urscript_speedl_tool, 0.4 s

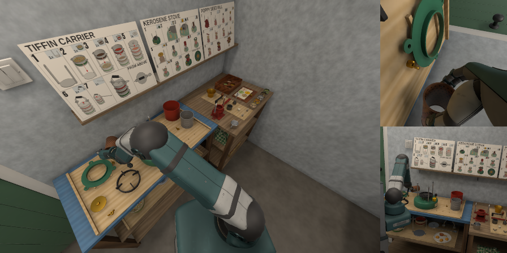R -462 685 429, -28 55 79, -94 -1 -33, 59, tips 15 10 124, 24 84 125, 6 85 125. Base. Camera 773, 0 75 66, 100 0 0

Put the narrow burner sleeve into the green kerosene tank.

speedl(in_tool([-0.112, -0.102, -0.074, 0.17, 0.58, 0.72]), a=5)
rq_move(137)
set_thumb([0.003, 0.001, -0.002])
set_index([0.000, 0.000, 0.000])
set_middle([0.000, 0.000, 0.000])
set_base([0.000, 0.000, 0.000])
